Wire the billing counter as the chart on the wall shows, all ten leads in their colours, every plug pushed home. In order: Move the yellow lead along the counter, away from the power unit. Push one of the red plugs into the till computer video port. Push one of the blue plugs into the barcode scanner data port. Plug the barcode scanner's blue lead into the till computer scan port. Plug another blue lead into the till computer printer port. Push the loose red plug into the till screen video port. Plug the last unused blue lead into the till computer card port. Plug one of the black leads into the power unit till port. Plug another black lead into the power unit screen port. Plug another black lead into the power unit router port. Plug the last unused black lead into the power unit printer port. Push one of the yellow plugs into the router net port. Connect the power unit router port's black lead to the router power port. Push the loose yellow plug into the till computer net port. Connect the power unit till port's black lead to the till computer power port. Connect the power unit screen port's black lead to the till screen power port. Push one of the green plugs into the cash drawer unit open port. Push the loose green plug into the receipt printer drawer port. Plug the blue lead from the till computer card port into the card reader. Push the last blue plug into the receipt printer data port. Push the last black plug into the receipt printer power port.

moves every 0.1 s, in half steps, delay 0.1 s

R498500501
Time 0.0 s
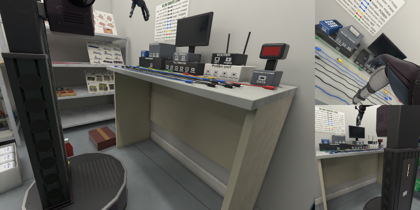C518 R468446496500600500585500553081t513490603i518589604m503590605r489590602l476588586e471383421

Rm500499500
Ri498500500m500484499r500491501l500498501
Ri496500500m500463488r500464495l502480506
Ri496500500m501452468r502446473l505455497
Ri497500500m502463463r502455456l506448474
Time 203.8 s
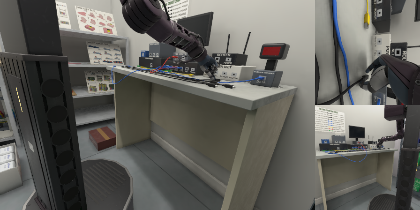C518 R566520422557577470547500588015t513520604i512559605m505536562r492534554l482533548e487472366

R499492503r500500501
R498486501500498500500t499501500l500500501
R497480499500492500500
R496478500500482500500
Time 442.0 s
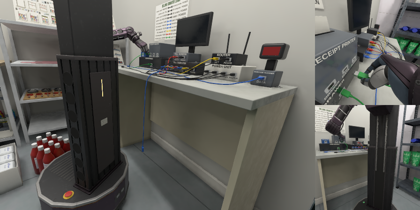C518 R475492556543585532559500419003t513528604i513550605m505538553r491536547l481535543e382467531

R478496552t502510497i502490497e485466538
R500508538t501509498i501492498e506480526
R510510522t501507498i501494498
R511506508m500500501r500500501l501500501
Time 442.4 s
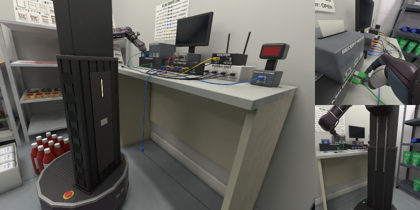C518 R474492565543585531559500419004t513528605i513551605m506538553r492536547l481535543e381462537

R505502502
Rm500500502r500499501
R499500498
hold
hold
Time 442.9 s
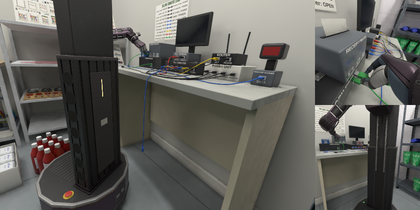C518 R474493565543585532559500419004t513528604i513551605m506537554r492535548l482535544e382462537

hold
hold
R503498501493502499500
R507498506486502498500
R511498508486502498500
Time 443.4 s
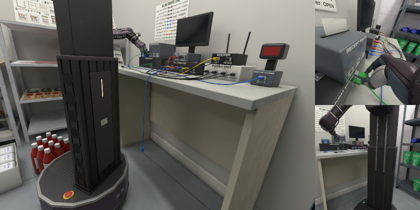C518 R475493566543586528559496419004t513528604i513551605m506537555r492535548l482535544e383462537

R510498507
R507498506
R506498504502502499500
R504496505
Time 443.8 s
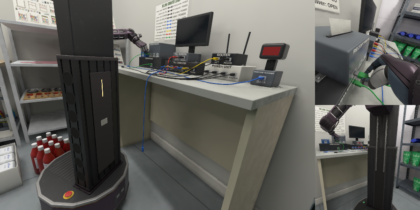C518 R477493567544586524558493419004t513528604i513551605m506537555r492535548l482535544e386462539

R504496505500504500500
R502500504500504500500
R504502503500504500500i501492498
R504502503500504500500t502508498i501490497m500500499
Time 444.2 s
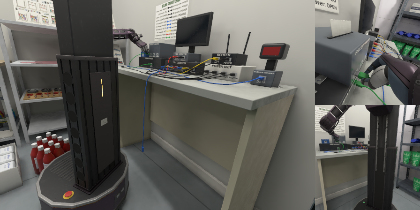C518 R477493568545586524556493417004t512528604i513552605m506537555r492535548l482535544e387461539

R504498503t502510497i502488496r500501499
R504498503t503511497i502487496l500500499
R504498503500502500500t503512496i502486495m500500499
Rt504514495i503484494
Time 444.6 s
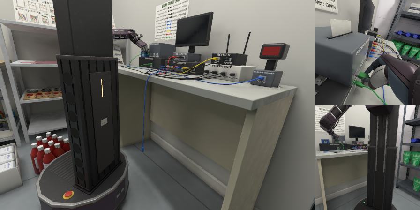C518 R478493568545586522555493416003t512529604i513551605m506537554r492536548l482535543e388461540

R503500501
hold
Rt504513496
hold
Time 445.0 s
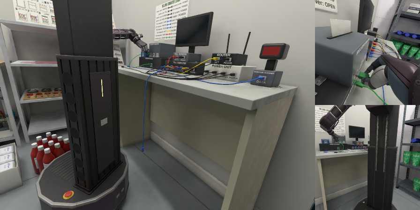C518 R478493568545587522554493416003t512529604i513551605m506537553r492536547l482535543e388460540

hold
R503502501508500498500t504519493i503479492
R502502499514500498500t505520492i504478491
R503500501515498500500t505520492i503478490
R503500501511498499500i502477489
R503500501
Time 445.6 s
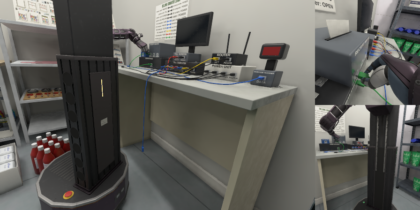C518 R478493568545585528554499416002t513529604i513551605m506537553r492536547l482535543e387461540

R504502503i504479490
R505500502
hold
R506498504
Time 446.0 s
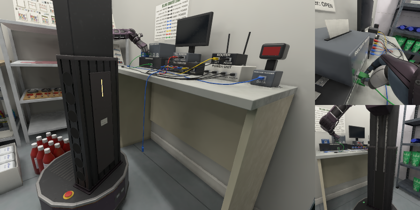C518 R478493568545584530554500416002t512529604i514550605m506537553r492536547l482535543e387461540

hold
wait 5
Rt503511496i501489496
Rt501500500i500499500
Rt500498500i500502500
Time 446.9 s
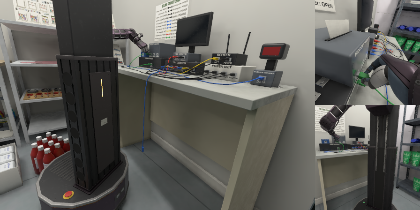C518 R479493568545584530554500416003t512529604i513551605m506537553r492536547l482535543e388461540

Rt501496500i501504500
Rt501494500i500505500m500500502r500500501l500500501
Rt501494500i500505500m500499505r500499504l500499503
Rt500496500i499502500m500498506
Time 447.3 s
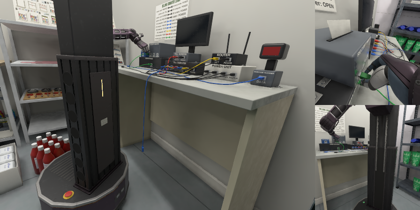C518 R480493569546584530554500416008t512525604i514555605m506537553r492536548l482535543e388461540

Rm500499506r500499504l501498504
R493500494500504500500m500500505r500500503l500500503
R485500487498508501500m500500502
R481500482498510501500m500501502r500500502l500500501
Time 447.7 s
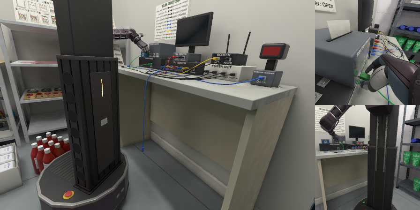C518 R479493569546584529554500416013t512521604i513557605m506536560r492535552l482533547e388461540

R481500482498508501500l500500501
R487502486498506501500
R492502493r500499501
hold
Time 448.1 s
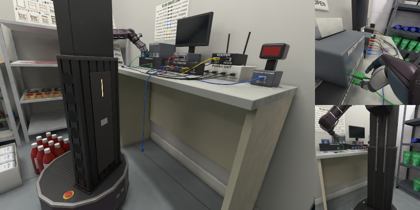C518 R476494566547585526549500413013t512521604i513557605m506537562r492535554l482534549e385461539

Rr500499501l501499501
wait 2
Rt500509500i500495500
R499498498
Rt500504500i500495500
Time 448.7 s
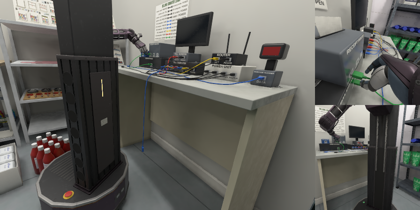C518 R476494566547585525549499413006t512527604i513554605m506537562r492534555l482533550e385461539

Rt500504500i500495500
Rt501500500i500498500
Rt502511496i502489496m500500499r500500499l500500499
Rt503524489i504477489m500500497r500500498l500500498
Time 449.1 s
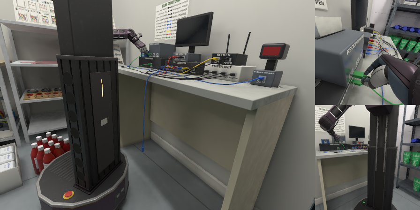C518 R476494566547585525549499413002t512529604i513550605m506537562r492534555l482533550e385461539

Rt504527487i505475487
R500498500t503517493i503484492m500500497r500500497l501500498
R504498503t503514495i502486494m500500497l501501498
R504498505t503514495r500500498
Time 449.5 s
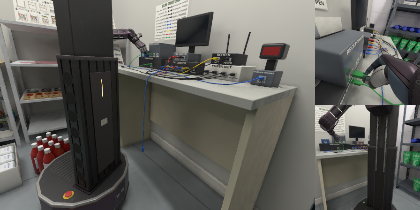C518 R476494566547585525549499413000t512533603i514547604m506537559r492534553l482533548e385461539

R506498504t503515494m500500497r500500498l500500498
R508498507t503517493i501482492r500500498l500500498
R511498510t503518492i501480491m500500497r500500498
R513498514t504519491i502478489r500500498l500500498
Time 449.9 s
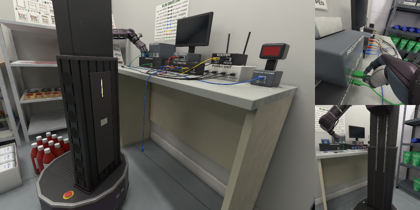C518 R476494566547585525548499412000t511535603i516548605m506537556r492534550l482533545e386460540

R514498516t505520491i503477488m500500498r500501498l500501498
R514498516t506519491i505476488m500501498
R517500517t505517492i504478490
R513500514t505515493i504480491r499501499l500501500
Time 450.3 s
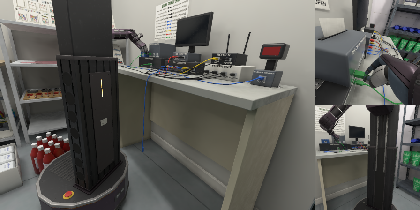C518 R477494567546585525548499412000t509536602i513549605m506537553r492534548l482534543e388460541

Rt505513494i503482492
R514498511502498499500t505512495i503483493
Rt504510496i502484494r500501499
Rt502511496
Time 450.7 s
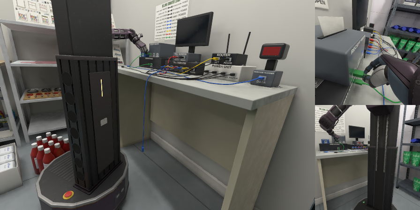C518 R477494567546585524548500412000t511536602i515549605m506538552r491535548l482535543e388460541

Rt504512496i503483494
Rt505511496
Ri503484494
Rt504508497i502485495
R513500509t504507498i502487496
R508498503502496499500t504502499i502492497m500500502r500500501l500500501
R502492495502492499500t503492501i500501499m500499506r500499503l501498504
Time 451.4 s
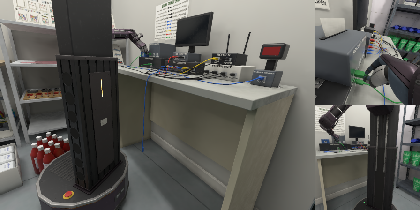C518 R477493568546585525548500412000t510535603i513550606m506538553r492536547l482535543e388460541

R491478485502484499500t503486502i500508500m499500506r500498507l500499504
R476464478501476497500t503485501i500510500m499499507r500499504l500499503
R462464480501468497500t502488501
R456470490503464496500t500495500i499503500m500499503r500500502l500500501
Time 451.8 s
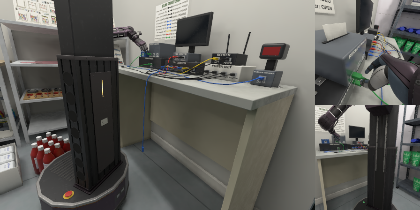C518 R473489565542585532560500420014t513521604i513558605m505537561r492534552l482534547e380461538

R454482501502462495500t500499500m500500502l500500501
R455492508502460495500l500500501
R454498510502458495500t500501500i500499500r500500502l500500501
R454498510504458494500
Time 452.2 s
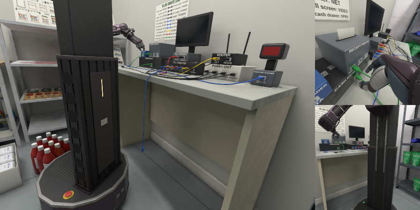C518 R465486566536583542577499437016t513519604i512559605m505536562r492534554l482534548e373464532

R452498511502458495500
R454500510502460495500l501499502
R457502511502458495500
R460508510500458496500l501500501
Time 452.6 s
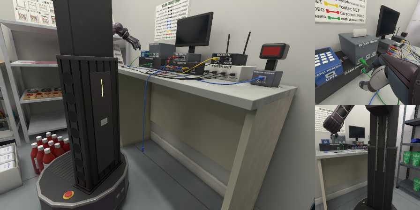C518 R456486569526581552592496460015t513520604i513559605m505536562r492534556l482533550e367468521

R468518506499458498500e516534435
R476530505497458499500e530536433
R482538504498460501500
R485544505497460504500l500499500
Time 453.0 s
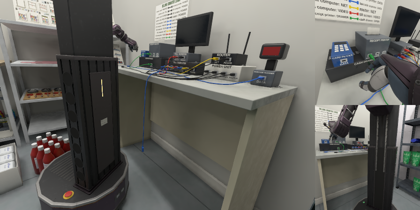C518 R450490571512582556599494488015t513520604i513559605m505536562r492534556l482533550e369475509

R486546502497458504500e536522454
R486546502496458502500e525514468
R484544503496458502500e519508480
R485544505496458502500e520508486
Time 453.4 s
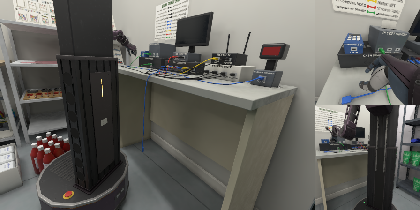C518 R446500572495583555599496516015t513520604i513559605m505536562r492534556l482533550e376479500

R485546505496458502500e524508491
R486544504497460504500e526506494
R485544505497460504500e531506495
R485540505496460502500e540508486
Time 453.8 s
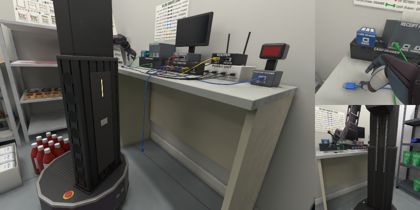C518 R443509573478584549590498543015t513520604i513559605m505536562r492534556l482532550e380480497

R488532503498470501500
R492522502498480501500
R494512501500488500500
R496504500500494500500
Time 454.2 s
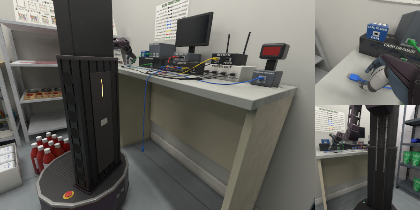C518 R441515574469585543580500560015t513520604i513559605m505536562r492534556l482532550e387482494

hold
hold
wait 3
R494504507500498500500
R488508517500494500500
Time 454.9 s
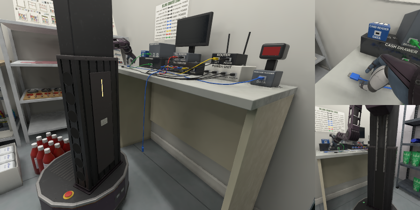C518 R441515574468585542580500560015t513520604i513559605m505536562r492534556l482532550e388482494

R483518526500490500500
R484522527500490500500
R489522518
R493516510
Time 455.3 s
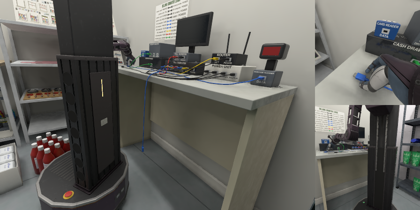C518 R438519579466585540576500565015t513520604i513559605m505536562r492534556l482532550e389482496

R495508503
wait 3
R499500498
hold
hold
Rt499505500i500495500
hold
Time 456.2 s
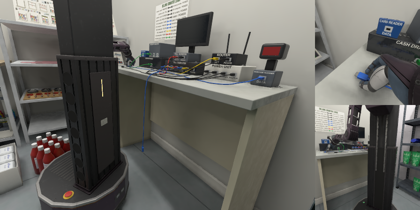C518 R437520579466585540576500565015t513520604i513559605m505536562r492534556l482532550e390482497

Ri500494500
Rt499505500i500494500
Rt499505500i500494500
Ri501494500
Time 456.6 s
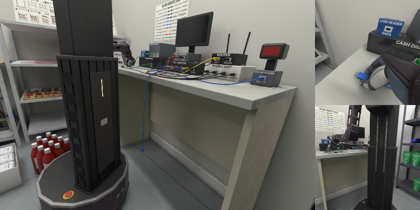C518 R437520579466585540576500565008t513524605i513553606m505536562r492534556l482532550e390482497

Rt500504498i501495498
Rt501511496i502488495m500500498r500500498l500501498
Rt501518493i503483492m500500497l501500498
Rt501514496i502488496r500500497
